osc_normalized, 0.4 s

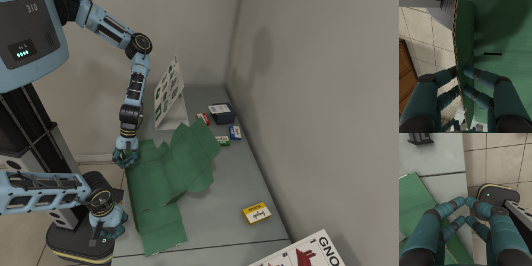R 402 -271 864, 1 0 -100, -98 -20 -1, 0, tips 19 -8 131, 19 7 131, -19 7 131, -19 -7 131. L 318 -15 858, -11 -33 -94, 86 45 -26, 0, tips 18 4 124, 19 -9 128, -19 -9 127, -19 3 125. Base. Camera 662 -506 1524, -7 75 -66, 98 17 8

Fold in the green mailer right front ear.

[0.279, 0.231, 0.016, 0.000, 0.000, 0.000, 1.00, 0.000, 0.097, -0.050, 0.000, -0.141, -0.085, 0.000, -0.140, -0.086, 0.000, 0.141, -0.083, 0.002, 0.000, -0.001, 0.000, 0.000, 0.000, 1.00, 0.006, 0.008, 0.004, 0.000, 0.000, 0.000, 0.000, 0.003, -0.006, 0.000, 0.000, 0.000, 0.000, 0.000, 0.000]
